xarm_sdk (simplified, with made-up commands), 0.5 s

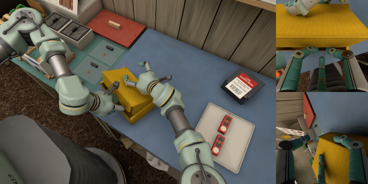R 603 7 902, 26 82 -51, -74 -16 -65, 72, tips 0 -44 147, 38 23 147, -39 20 146. L 443 -20 883, 44 -8 -89, 28 -94 22, 24, tips 0 20 146, 18 -9 147, -17 -10 146. Base. Camera 313 -292 1524, 32 34 -88, 65 -76 -5
right.set_servo_cartesian([602.7, 6.8, 901.8, -128.1, 34.6, -41.9])
right.set_gripper_position(430)
right.move_thumb(0.0, -44.3, 146.6)
right.move_index(37.5, 22.9, 146.7)
right.move_middle(-38.7, 19.9, 146.3)
left.set_servo_cartesian([442.5, -20.3, 883.2, 166.2, -22.8, 22.0])
left.set_gripper_position(146)
left.move_thumb(0.0, 20.3, 146.2)
left.move_index(18.4, -9.5, 147.0)
left.move_middle(-17.0, -10.1, 146.3)
base.move(0.0, 0.0, 0.0)

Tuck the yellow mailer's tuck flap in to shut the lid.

right.set_servo_cartesian([593.9, 7.6, 895.3, -121.7, 24.7, -36.4])
right.set_gripper_position(454)
right.move_thumb(0.0, -44.5, 146.2)
right.move_index(38.0, 23.0, 146.7)
right.move_middle(-40.0, 30.0, 146.6)
left.set_servo_cartesian([440.5, -19.9, 883.3, 164.3, -25.3, 22.7])
left.set_gripper_position(162)
left.move_thumb(0.0, 21.0, 147.0)
left.move_index(21.8, -8.2, 147.1)
left.move_middle(-16.9, -9.9, 147.2)
